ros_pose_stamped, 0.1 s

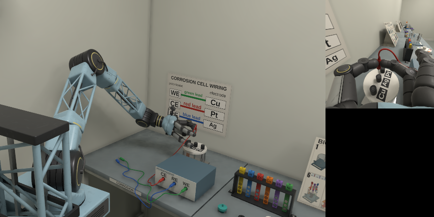R 823 -191 992, 19 -97 -12, -98 -18 -9, 2, tips 0 -15 158, 30 102 172, 0 10 160, -30 103 172. Base. Camera -601 -666 1597, 86 40 -31, 44 -90 5
pose: {position: {x: 0.8234, y: -0.1914, z: 0.9924}, orientation: {x: 0.556, y: -0.500, z: 0.533, w: 0.397}}
gripper: {position: 0.0024}
thumb: {thumb_x: 0.0000, thumb_y: -0.0154, thumb_z: 0.1579}
index: {index_x: 0.0303, index_y: 0.1022, index_z: 0.1724}
middle: {middle_x: 0.0000, middle_y: 0.0103, middle_z: 0.1602}
ring: {ring_x: -0.0303, ring_y: 0.1028, ring_z: 0.1722}
base: {forward: 0.0000, left: 0.0000, turn_left: 0.000}

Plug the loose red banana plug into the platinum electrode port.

pose: {position: {x: 0.8203, y: -0.2225, z: 0.9935}, orientation: {x: 0.567, y: -0.423, z: 0.570, w: 0.418}}
gripper: {position: 0.0000}
thumb: {thumb_x: 0.0000, thumb_y: 0.0006, thumb_z: 0.1479}
index: {index_x: 0.0303, index_y: 0.1002, index_z: 0.1734}
middle: {middle_x: 0.0000, middle_y: -0.0147, middle_z: 0.1422}
ring: {ring_x: -0.0303, ring_y: 0.0998, ring_z: 0.1732}
base: {forward: 0.0001, left: 0.0000, turn_left: 0.000}
